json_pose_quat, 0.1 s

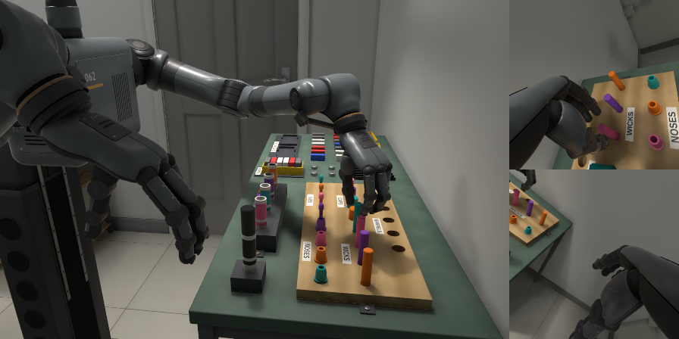R 407 -451 213, 0 0 -100, 100 0 0, 96, tips 17 -13 122, 29 106 123, 6 107 125, -18 107 121. L 665 -93 94, -1 0 -100, -60 80 1, 31, tips 17 -23 124, 26 -71 125, 6 -70 125, -13 -40 66. Base. Camera 590 -787 412, -17 92 -34, 99 17 -3
{"right": {"position": [0.407, -0.451, 0.213], "rotation": [0.000, -0.707, -0.707, 0.000], "gripper": 0.096, "thumb": [0.017, -0.013, 0.122], "index": [0.029, 0.106, 0.123], "middle": [0.006, 0.107, 0.125], "ring": [-0.018, 0.107, 0.121]}, "left": {"position": [0.665, -0.093, 0.094], "rotation": [0.007, 0.319, -0.948, -0.001], "gripper": 0.031, "thumb": [0.017, -0.023, 0.124], "index": [0.026, -0.071, 0.125], "middle": [0.006, -0.070, 0.125], "ring": [-0.013, -0.040, 0.066]}, "base": [0.000, 0.000, 0.000]}

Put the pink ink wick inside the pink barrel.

{"right": {"position": [0.407, -0.450, 0.213]}, "left": {"position": [0.669, -0.096, 0.085], "rotation": [0.004, 0.324, -0.946, 0.003]}, "base": [0.000, 0.000, 0.001]}
